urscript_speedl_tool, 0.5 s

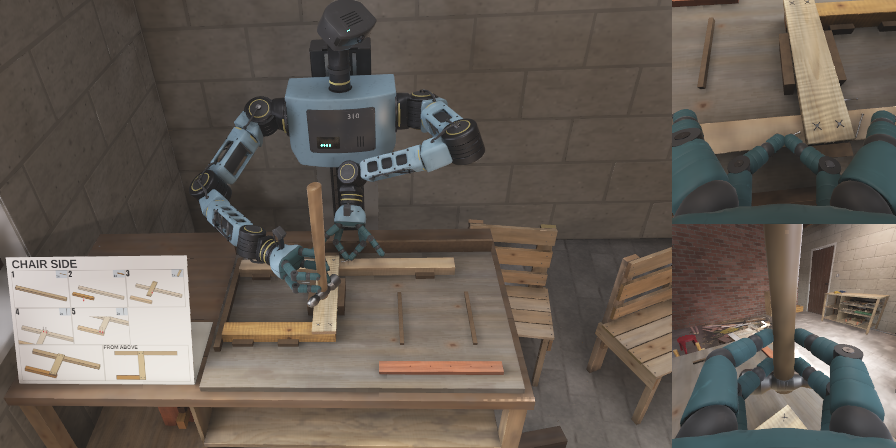R -86 880 939, 78 0 -63, -63 0 -78, 16, tips 19 -16 130, 19 16 131, -19 17 130, -19 -17 130. L -26 1011 1160, -10 72 -68, -99 0 15, 112, tips 19 91 116, 19 -91 117, -19 -6 129, -19 7 129. Base. Camera 1083, -4 61 79, 100 6 0

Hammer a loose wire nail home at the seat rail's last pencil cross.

speedl(in_tool([0.000, 0.000, -0.001, 0.00, 0.00, 0.00]), a=5) # right
rq_move(252) # right
set_thumb([0.000, 0.000, 0.000]) # right
set_index([0.000, 0.000, 0.000]) # right
set_middle([0.000, 0.000, 0.000]) # right
set_ring([0.000, 0.000, 0.000]) # right
speedl(in_tool([0.000, 0.000, 0.000, 0.00, 0.00, 0.00]), a=5) # left
rq_move(0) # left
set_thumb([0.000, 0.000, 0.000]) # left
set_index([0.000, 0.000, 0.000]) # left
set_middle([0.000, 0.000, 0.000]) # left
set_ring([0.000, -0.010, -0.002]) # left
set_base([0.000, 0.000, 0.000])
